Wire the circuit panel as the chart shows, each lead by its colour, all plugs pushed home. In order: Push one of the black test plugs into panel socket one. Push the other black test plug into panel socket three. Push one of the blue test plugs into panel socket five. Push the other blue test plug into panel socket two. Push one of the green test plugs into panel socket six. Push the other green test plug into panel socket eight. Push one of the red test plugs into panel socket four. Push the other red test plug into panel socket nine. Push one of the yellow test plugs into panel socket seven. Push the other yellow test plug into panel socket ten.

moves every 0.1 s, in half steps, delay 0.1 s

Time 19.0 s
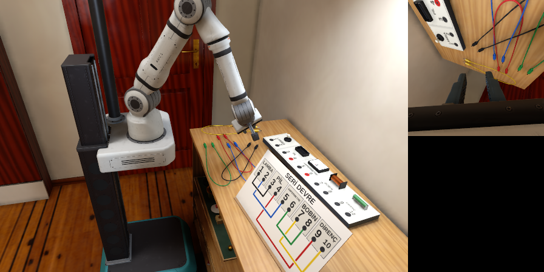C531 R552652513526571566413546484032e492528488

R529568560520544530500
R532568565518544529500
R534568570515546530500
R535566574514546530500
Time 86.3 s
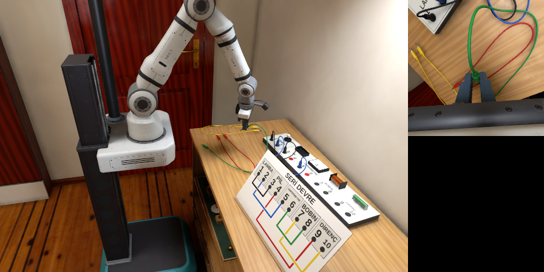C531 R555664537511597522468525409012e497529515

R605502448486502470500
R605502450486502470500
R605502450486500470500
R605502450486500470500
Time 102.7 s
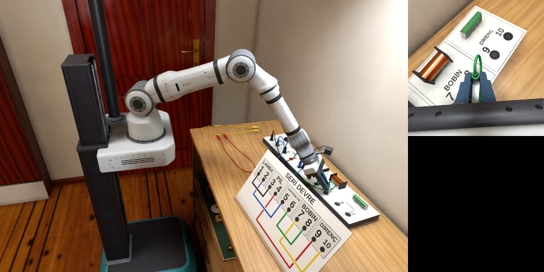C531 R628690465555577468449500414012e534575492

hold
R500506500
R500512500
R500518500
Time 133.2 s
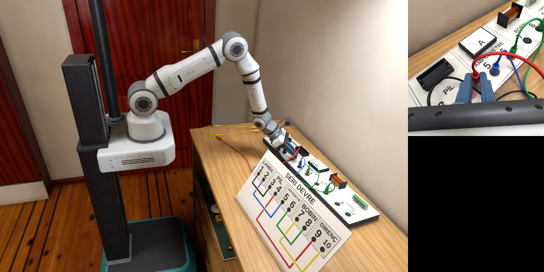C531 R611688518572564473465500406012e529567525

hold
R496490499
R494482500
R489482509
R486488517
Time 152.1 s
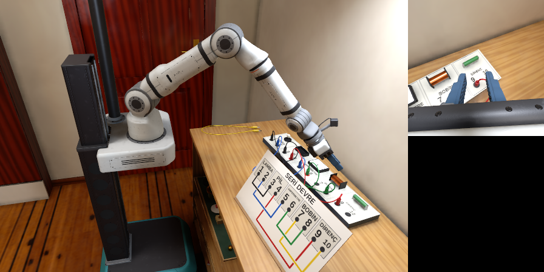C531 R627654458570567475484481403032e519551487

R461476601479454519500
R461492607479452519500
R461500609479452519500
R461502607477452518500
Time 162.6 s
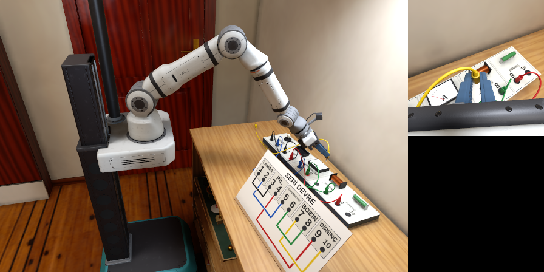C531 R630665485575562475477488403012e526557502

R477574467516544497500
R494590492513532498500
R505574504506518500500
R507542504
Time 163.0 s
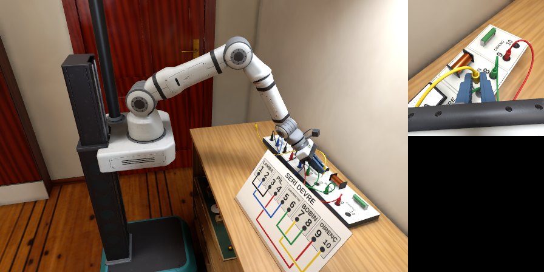C531 R627681478566564461450499413012e531567502

R503516503500502500500
R499504502
R499500502
hold
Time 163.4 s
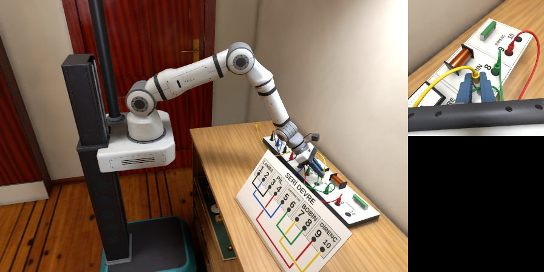C531 R627685479566564460449499414012e534572503

hold
R492504499
R484506497
R482508496500498500500
R484508497
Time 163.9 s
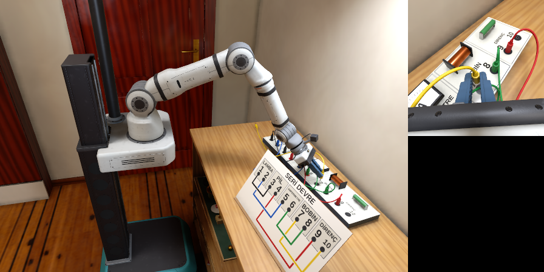C531 R626685479566564460449499414012e534571503

R490510499
R494514498
R498514499
R500510500
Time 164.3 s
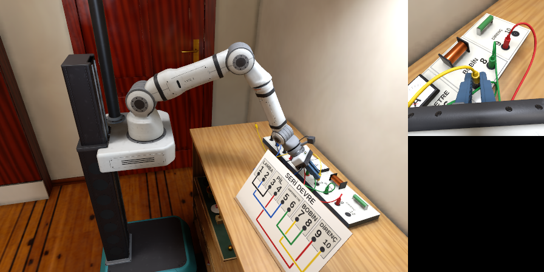C531 R623688478566564460449499414012e534572502

R500508500
R500508500
hold
hold
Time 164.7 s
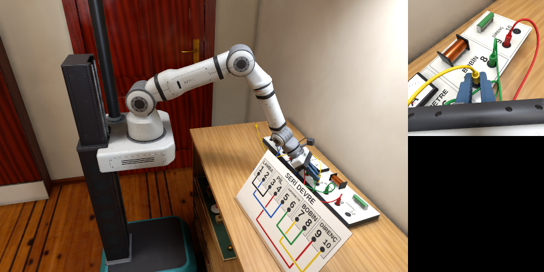C531 R624689478566564461449499414012e535574502

hold
R499508497
R498514499
R498518499
R499522497
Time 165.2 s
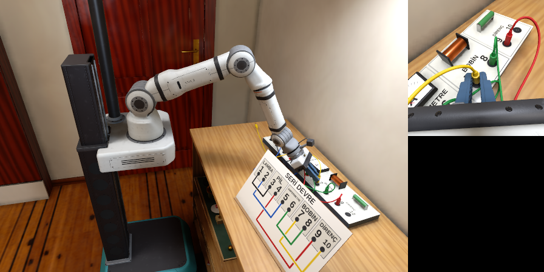C531 R624690478566564460449499414012e535574502

R499520497
R499524497
R499524497
R499522497
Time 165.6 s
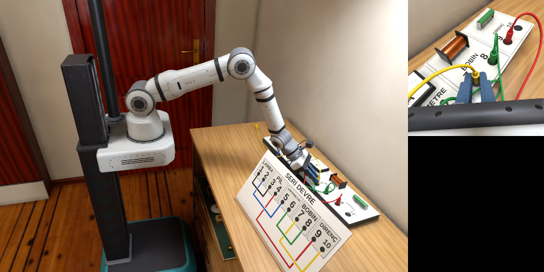C531 R624693478567563460449499414012e536577502

hold
hold
R499512497
R499508497
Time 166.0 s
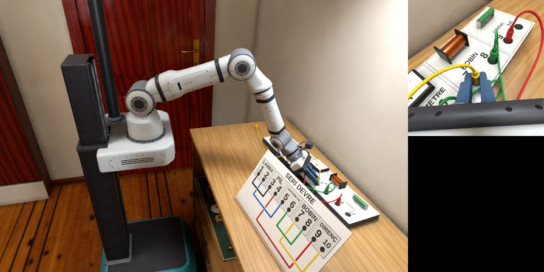C531 R624693478567563460449499414012e536577502

hold
hold
R498504499
R498504499501500503520
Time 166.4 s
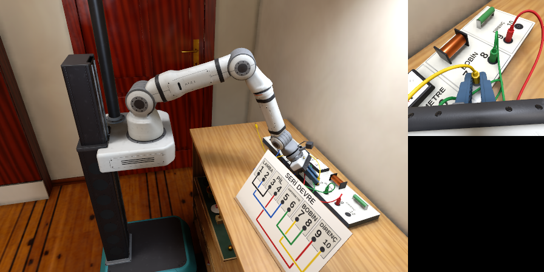C531 R624693478567563460449499414012e536577502

R498502499
hold
hold
hold
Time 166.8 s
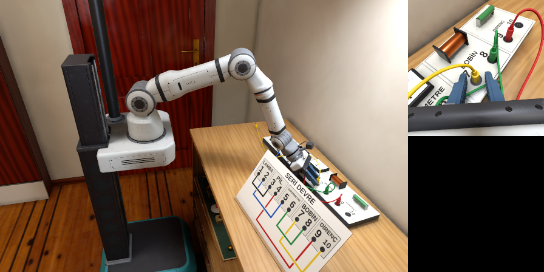C531 R623694478566564461449499414032e536577502

hold
R500500500
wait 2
R490478505
R479454512502502501500
R475430519509506505500
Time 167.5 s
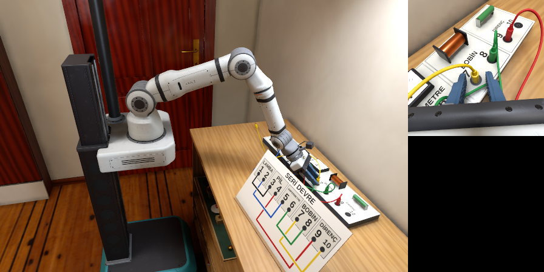C531 R623692479566564461449499414032e535575502

R475422526516508509500
R480430529520510511500
R483448532520510511500
R485466539518510510500
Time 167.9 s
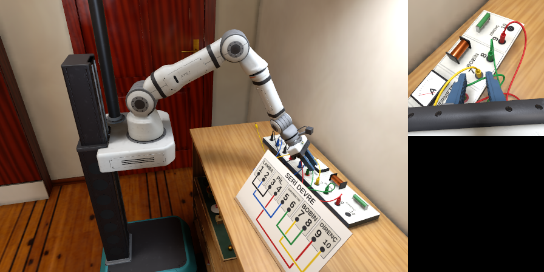C531 R617677484560571464445505417032e527560505

R483478545518510510500
R483486551518510510500
R483492551518510510500
R485496554518510510500
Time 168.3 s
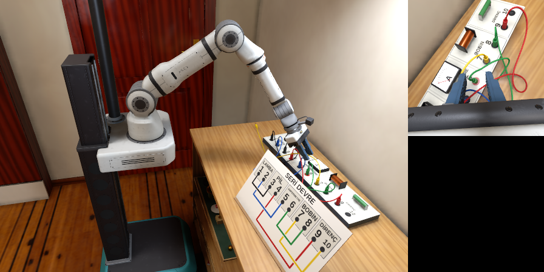C531 R614671493552580470438511422032e523553508

R484500556518510510500
R483500560520510511500
R482500563522510511500
R480500567522512511500
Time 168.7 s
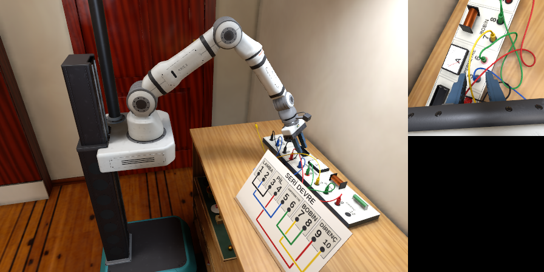C531 R610671506544587478431516429032e521552512

R479500573524512512500
R477502583527514513500
R475502591531516516500
R472502598532516517500
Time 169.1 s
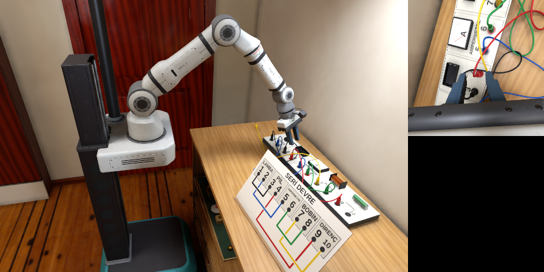C531 R605671522534594490423521439032e520551517

R470500606534518517500
R471500608536518520500
R471502610536518520500
R471502610536518518500
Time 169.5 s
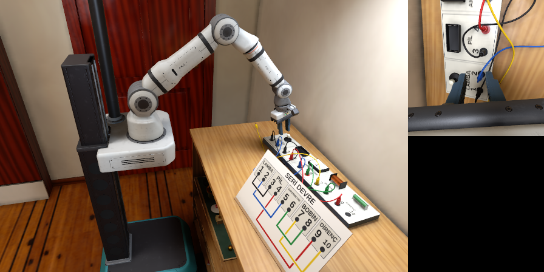C531 R599671544521597510413523455032e519551522

R469500610536520518500
R467500609536520520500
R469502610538518521500
R471504608538518519500
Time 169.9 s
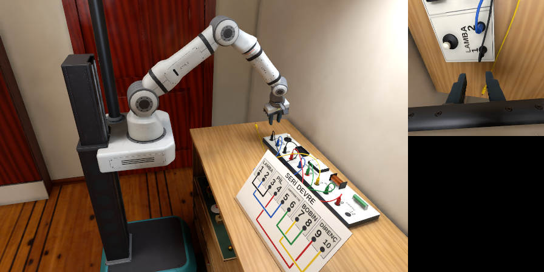C531 R592671568510594533405519474032e520554528

R470506606536520518500
R469520603534520517500
R470538593534518517500
R477564570532516517500
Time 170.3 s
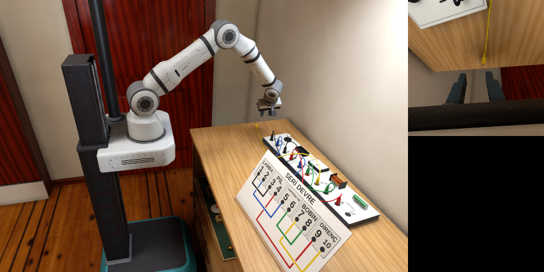C531 R585673591504583555401510492032e521558535

R486582544527514515500
R491574520516508509500
R496552505508504502500
R498524499
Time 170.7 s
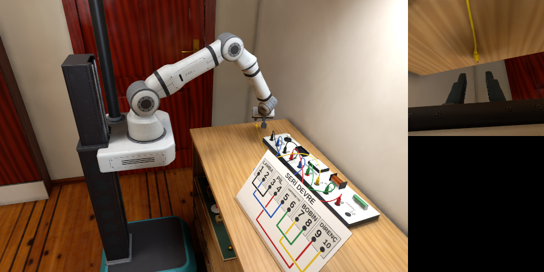C531 R582688602501572569400500502032e527572540

hold
hold
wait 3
R499500497
hold
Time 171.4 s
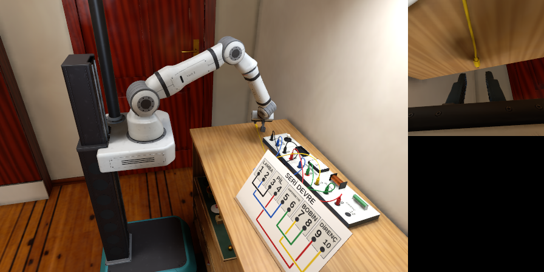C531 R581691602502571570400500503032e528574540

hold
hold
R501512511500498500500
R501524521500494500500
R500536527499494502500
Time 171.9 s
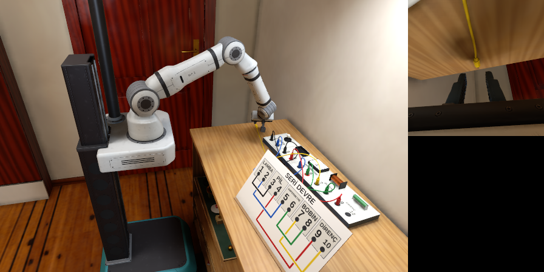C531 R581692603502571570400500502032e529576540

R499538529500494500500
R500534525
R501528517500498500500
R501520511500498500500
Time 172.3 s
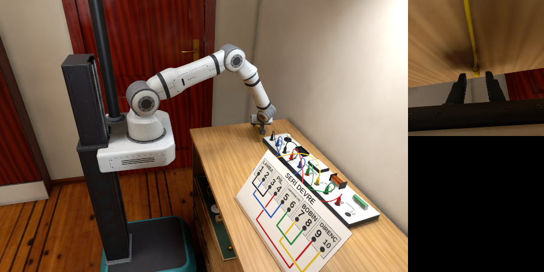C531 R581700609498571570400500498032e530584544

R500512506
R499510504
R499512502
hold
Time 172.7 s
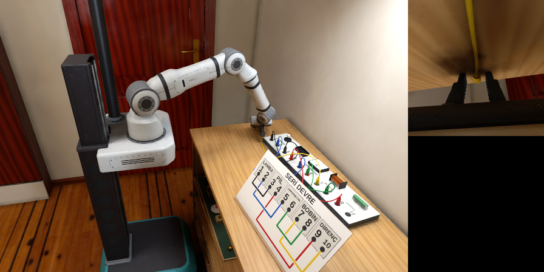C531 R581702610498571570400500497032e531587545

hold
R499512502499500502468
hold
hold
hold
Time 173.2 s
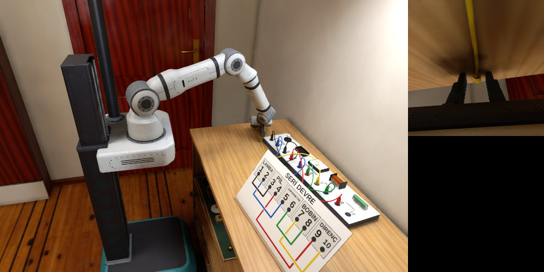C531 R581702610498571571400500497031e531588545

hold
hold
hold
hold
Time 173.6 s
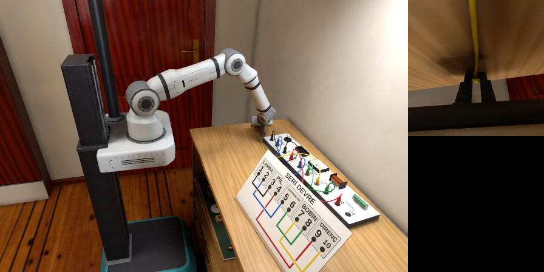C531 R582702610498571571400500497012e531588545

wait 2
R493486502496496499500
R493458502493492496500
R501420498491486489500
R504398489490482484500
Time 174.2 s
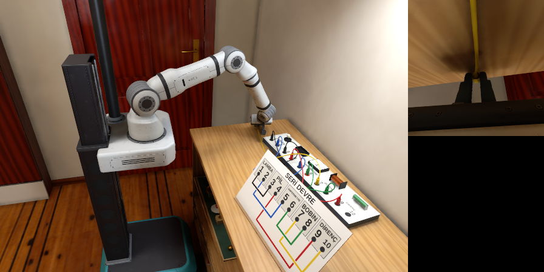C531 R581699611497572569400502494012e530584545

R507392479487484483500
R510398468485486482500
R519412447484488484500
R528430425482492486500
